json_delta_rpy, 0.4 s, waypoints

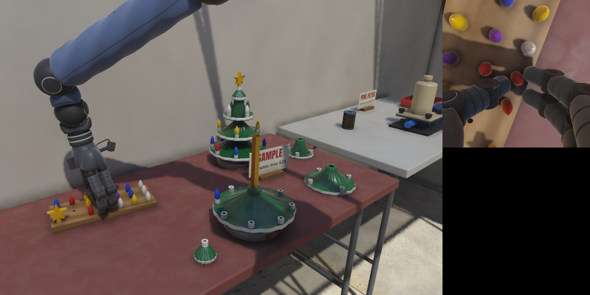R 891 -431 783, -18 -1 -98, -87 47 15, 14, tips 0 -18 176, 15 18 178, -15 18 178. Base. Camera 337 239 1268, 28 -89 -37, -95 -30 0

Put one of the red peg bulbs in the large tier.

{"arm": {"position": {"x": -1.5, "y": 0.4, "z": -1.9}, "grip": 0.05, "thumb": {"thumb_x": 0.0, "thumb_y": 3.0, "thumb_z": 0.6}, "index": {"index_x": 0.0, "index_y": -4.7, "index_z": -0.3}, "middle": {"middle_x": 0.0, "middle_y": -4.2, "middle_z": 0.0}}}
